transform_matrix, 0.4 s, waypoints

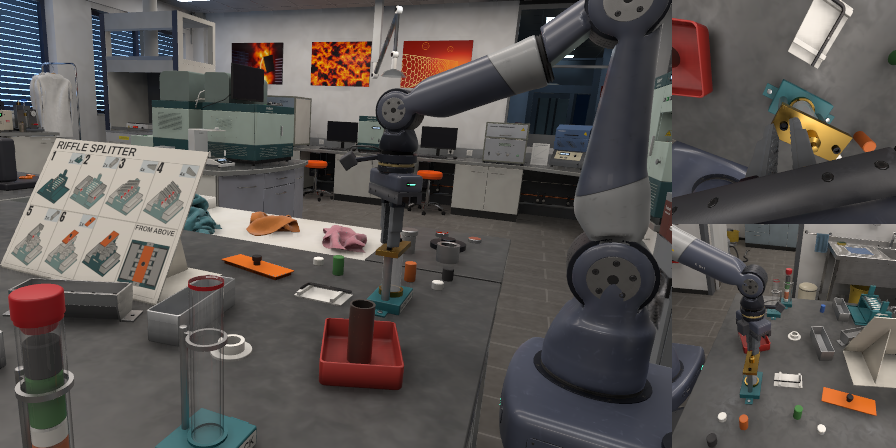R 404 8 136, 1 -1 -100, 75 -66 1, 16. Base. Camera 126 781 341, 44 -87 -22, -89 -46 5
matrix: 0.660 0.751 0.006 0.404 0.751 -0.660 -0.010 0.008 -0.003 0.011 -1.000 0.136; gripper: 0.016
base: 0.000 0.000 0.000

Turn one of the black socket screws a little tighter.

matrix: 0.000 1.000 0.010 0.404 1.000 0.000 -0.006 0.008 -0.006 0.009 -1.000 0.128; gripper: 0.000
